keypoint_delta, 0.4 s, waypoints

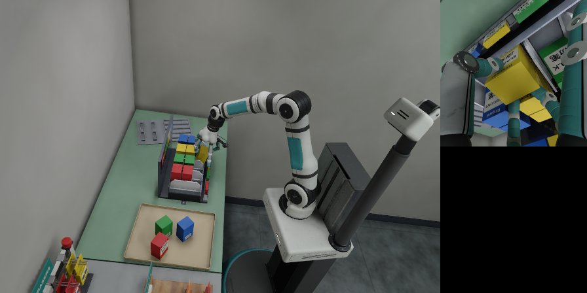R 58 1078 1206, -20 98 1, -98 -20 4, 52, tips 0 -35 147, 101 -33 139, 19 27 147, -19 27 146, -103 -34 137. Base. Camera 1228, 9 65 75, 99 -13 0

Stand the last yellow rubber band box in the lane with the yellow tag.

R501496500485503501479489501t500499500i506498495m502503500r499501500l493498495
